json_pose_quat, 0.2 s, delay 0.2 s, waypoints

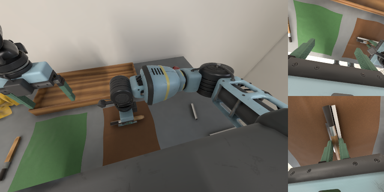R 402 -4 32, 0 0 -100, 100 -1 0, 17. L 431 217 220, 0 0 -100, 0 -100 0, 110. Base. Head -14 52. Camera 160 -19 500, 60 -15 -78, -25 -97 0
{"right": {"position": [0.402, -0.004, 0.032], "rotation": [0.002, -0.709, -0.705, -0.001], "gripper": 0.017}, "left": {"position": [0.431, 0.217, 0.220], "rotation": [0.000, 1.000, 0.000, 0.000], "gripper": 0.110}, "base": [0.000, 0.000, 0.000], "head": [-0.250, 0.901]}

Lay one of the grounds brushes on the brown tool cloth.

{"right": {"position": [0.402, -0.003, 0.031], "rotation": [0.008, -0.709, -0.705, -0.003], "gripper": 0.030}, "left": {"position": [0.431, 0.216, 0.220]}, "base": [-0.001, 0.000, 0.000]}
